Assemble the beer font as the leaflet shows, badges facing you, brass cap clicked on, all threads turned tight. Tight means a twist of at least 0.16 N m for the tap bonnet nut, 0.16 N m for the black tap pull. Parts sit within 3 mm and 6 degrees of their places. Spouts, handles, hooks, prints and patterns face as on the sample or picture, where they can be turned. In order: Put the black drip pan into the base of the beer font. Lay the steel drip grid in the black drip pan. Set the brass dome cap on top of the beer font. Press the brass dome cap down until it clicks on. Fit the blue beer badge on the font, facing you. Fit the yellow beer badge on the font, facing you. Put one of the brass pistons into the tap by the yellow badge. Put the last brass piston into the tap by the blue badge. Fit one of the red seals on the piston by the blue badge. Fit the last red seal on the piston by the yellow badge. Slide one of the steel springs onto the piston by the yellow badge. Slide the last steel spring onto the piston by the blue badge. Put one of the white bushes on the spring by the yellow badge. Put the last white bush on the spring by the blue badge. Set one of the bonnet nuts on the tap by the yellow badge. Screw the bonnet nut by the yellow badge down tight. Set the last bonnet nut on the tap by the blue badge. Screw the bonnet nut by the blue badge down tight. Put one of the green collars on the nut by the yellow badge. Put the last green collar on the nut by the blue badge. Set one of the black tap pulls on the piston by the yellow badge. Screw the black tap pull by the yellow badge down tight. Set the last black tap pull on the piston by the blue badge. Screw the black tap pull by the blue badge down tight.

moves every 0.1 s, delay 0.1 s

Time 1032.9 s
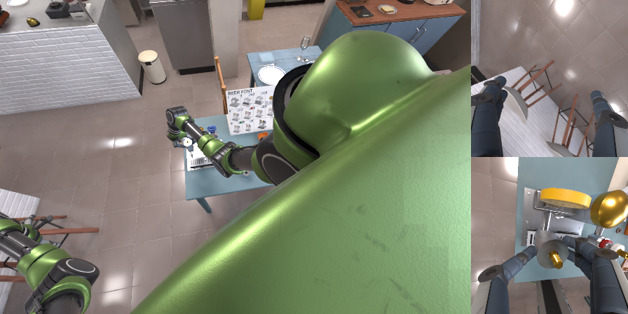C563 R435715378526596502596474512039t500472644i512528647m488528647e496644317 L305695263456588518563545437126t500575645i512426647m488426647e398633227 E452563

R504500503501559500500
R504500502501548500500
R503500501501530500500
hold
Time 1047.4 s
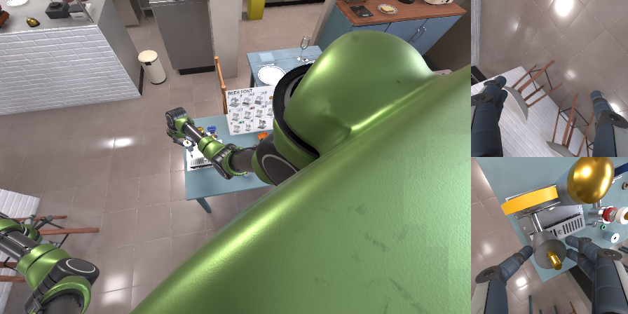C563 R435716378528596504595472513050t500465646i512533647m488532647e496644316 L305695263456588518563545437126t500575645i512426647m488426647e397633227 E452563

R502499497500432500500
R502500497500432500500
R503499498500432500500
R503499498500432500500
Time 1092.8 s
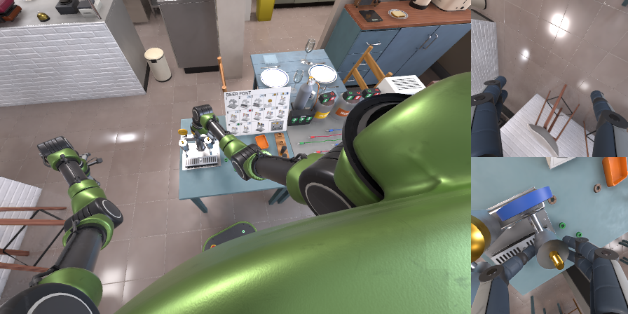C563 R463716383526596490590472468039t500471645i512528646m488528647e513639313 L329695331466588533536545418126t500575645i512426647m488426647e402633264 E473563

hold
R502499500500501500500
hold
hold
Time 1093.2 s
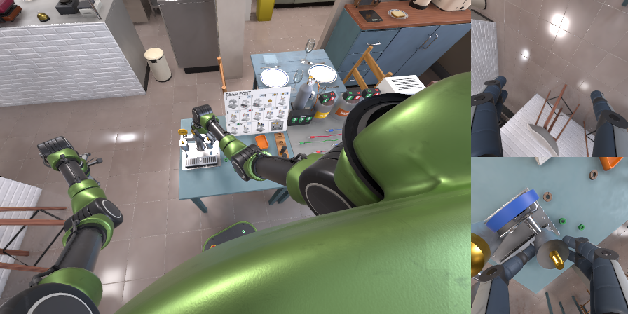C563 R463716383525596489588473461039t500471645i512528646m488528647e514639312 L329695331466588533536545418126t500575645i512426647m488426647e402633264 E473563

R502499500500499500500t500512497i500491498m500490498
Rt500504499i500497499m500497499
R502499500500498499500t500499500i500501500m500501500
R502499499500496499500t500498500i500502500m500502500
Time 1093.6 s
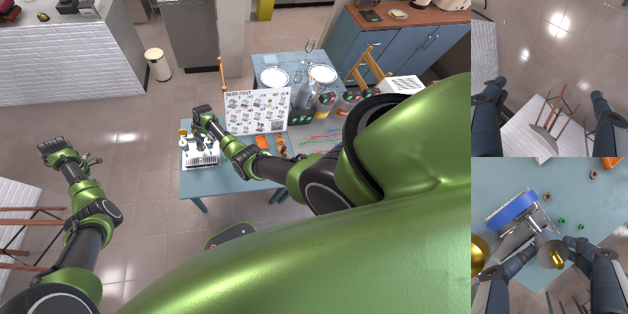C563 R463716383525596489588473462041t500470645i512529647m488529647e514639313 L329695331466588533536545418126t500575645i512426647m488426647e402633264 E473563

R501499499500486499500t500497500i500503500m500503500
R501499498500474500500t500497500i500503500m500503500
R501499497500457500500
R502499496500444500500m500502500
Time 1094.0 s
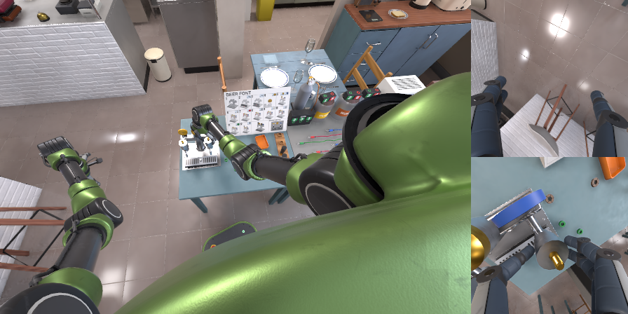C563 R463716383528596494594472480047t500467645i512532647m488532647e513639313 L329695331466588533536545418126t500575645i512426647m488426647e402633264 E473563

R502499495500436500500
R502499496500434500500
R502499497500433500500
R503499497500433500500
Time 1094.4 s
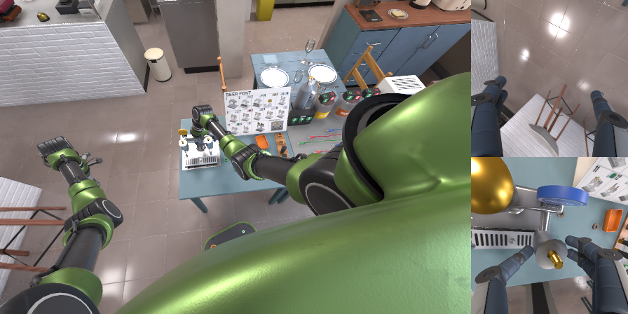C563 R464716382524596515582471550049t500466645i512532647m488533647e513639313 L329695331466588533536545418126t500575645i512426647m488426647e402633264 E473563

R503499498500433500500
R504500498500433500500
R503499499500433499500
R504499499500433499500
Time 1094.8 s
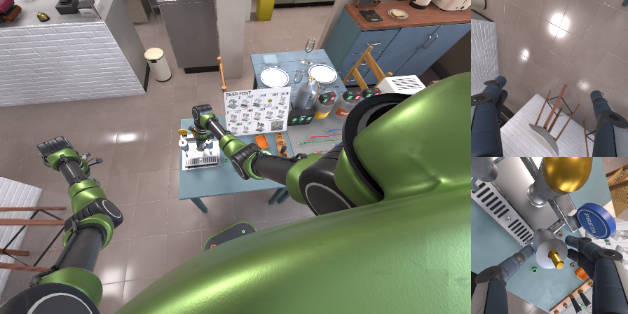C563 R464716382503596528510472595049t500466645i512532647m488533647e513639313 L329695331466588533536545418126t500575645i512426647m488426647e402633264 E473563

R503499500500433499500
R504499500500434499500
R503499500500434499500
R503499501500433499500
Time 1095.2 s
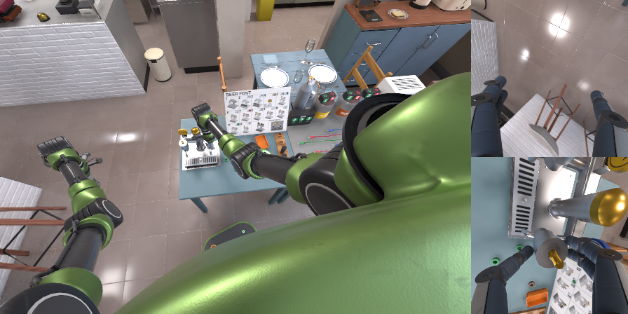C563 R465716382482596522438472573049t500466645i512532647m488533647e513638314 L329695331466588533536545418126t500575645i512426647m488426647e402633264 E473563

R502499501500433499500
R502499502500433499500
R501499501500433499500
R501499501500433499500
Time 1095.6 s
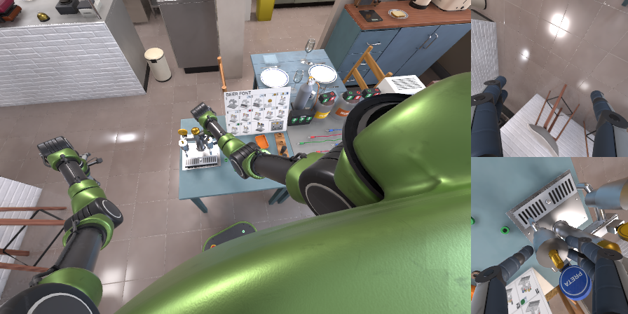C563 R465716383473596504405472516049t500466645i512532647m488533647e512638314 L329695331466588533536545418126t500575645i512426647m488426647e402633264 E473563

R500499501501433499500
R501499501501434500500
R501499501501442500500
R501499501500453500500
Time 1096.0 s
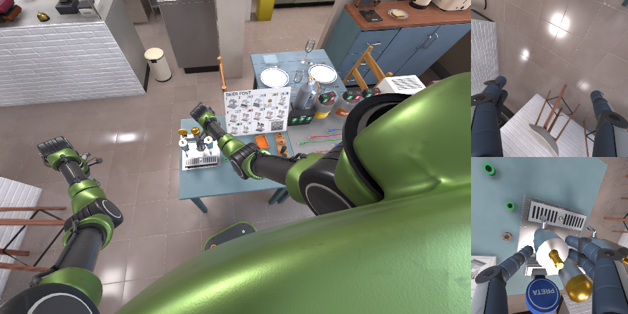C563 R464716383478596483423472442049t500466645i512532647m488533647e513639313 L329695331466588533536545418126t500575645i512426647m488426647e402633264 E473563

R501499500501471500500
hold
hold
R501500499500500500500
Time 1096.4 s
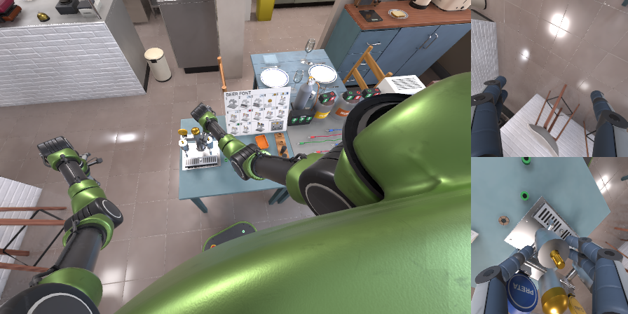C563 R465716383485596477447473420049t500466645i512533647m488533647e513639312 L329695331466588533536545418126t500575645i512426647m488426647e402633264 E473563

hold
hold
R501499499
hold
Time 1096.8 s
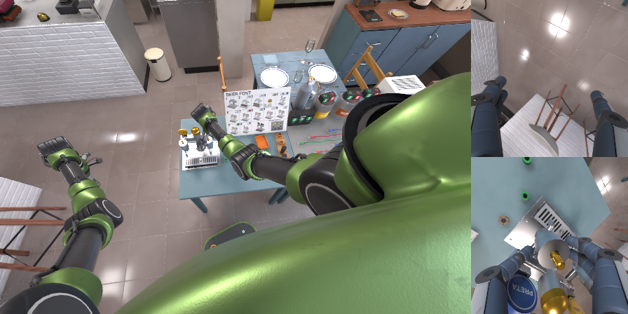C563 R464716383485596477447473420049t500466645i512533647m488533647e513639313 L329695331466588533536545418126t500575645i512426647m488426647e402633264 E473563

hold
hold
R502498498
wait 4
Rt500504500i500495500m500495500
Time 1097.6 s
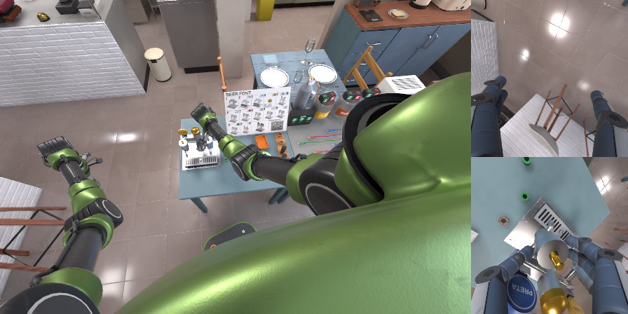C563 R465716383485596477447473420049t500466645i512532647m488533647e513639312 L329695331466588533536545418126t500575645i512426647m488426647e402633264 E473563

R501499499500501500500
Rt500505500i500495500m500495500
R501499499500501500500t500504500i500499500m500499500
R501499499500501500500t500505499i500496499m500495499
R502500499500504500500t500511497i500491498m500490498
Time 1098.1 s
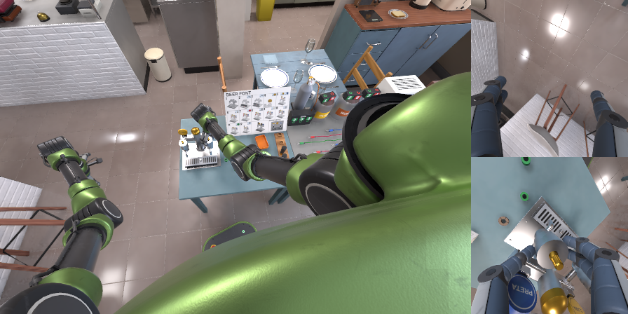C563 R465716383485596477446473421042t500470645i512529647m488530647e513639312 L329695331466588533536545418126t500575645i512426647m488426647e402633264 E473563

R502500499500514500500t500516495i500487496m500486496
R502499498500526500500i500488497
R502499497500543501500t500515496i500487497m500486497
R503499497500556501500
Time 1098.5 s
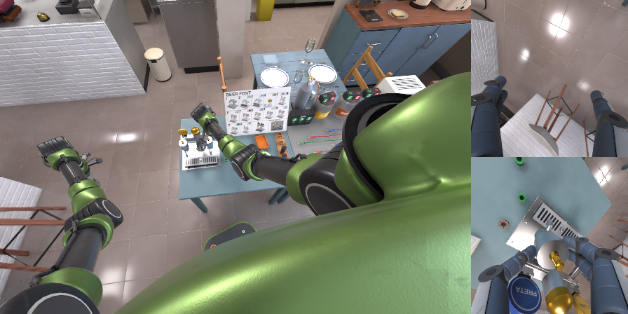C563 R465716382479596482426473438040t500471645i512528646m488528646e513639312 L329695331466588533536545418126t500575645i512426647m488426647e402633264 E473563

R503499497500564501500
R502499497499566500500
R501499497499566500500
R501499497499567501500
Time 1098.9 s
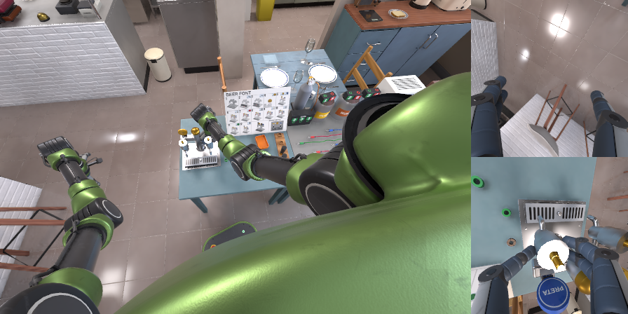C563 R465716382473596500404473498040t500471645i512528646m488528647e512639313 L329695331466588533536545418126t500575645i512426647m488426647e402633264 E473563

R501499497500567501500
R500499497500567501500
R500499498499567501500
R500499498499567501500
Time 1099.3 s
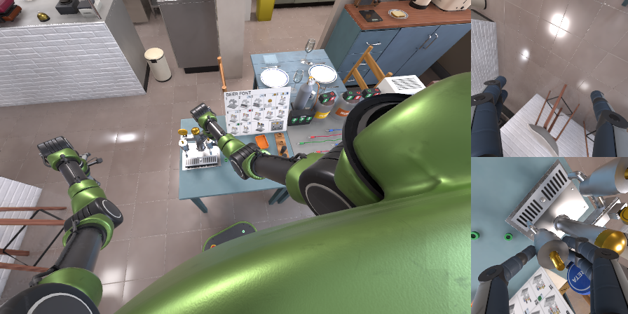C563 R464716382481596520432472568040t500471645i512528646m488528647e512638313 L329695331466588533536545418126t500575645i512426647m488426647e402633264 E473563

R500499499500567501500
R499499499500567501500
R499499499500567501500
R500499500500567502500
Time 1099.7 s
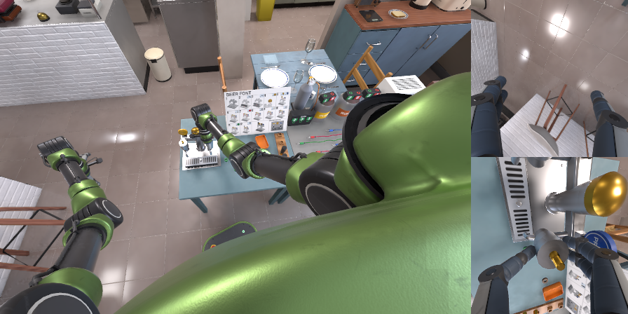C563 R464716381505596527512472595040t500471645i512528646m488528647e513638314 L329695331466588533536545418126t500575645i512426647m488426647e403633264 E473563

R500499500501567502500
R500499501501568501500
R501499501501568501500
R501499501500568501500
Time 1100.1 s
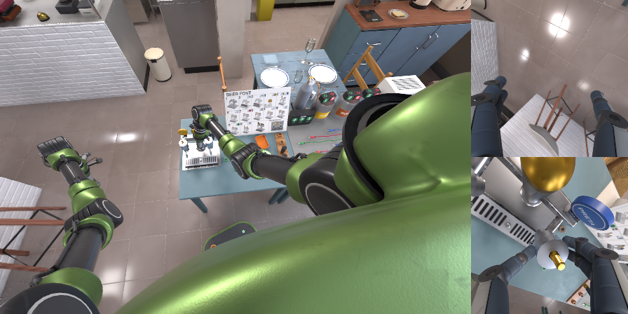C564 R464716382522596518571472565040t500471645i512528646m488528647e513639313 L329695331466588533536545418126t500575645i512426647m488426647e403633264 E473563

R502499501501567501500
R502499501501565501500
R502499501501558501500
R502500501501547501500
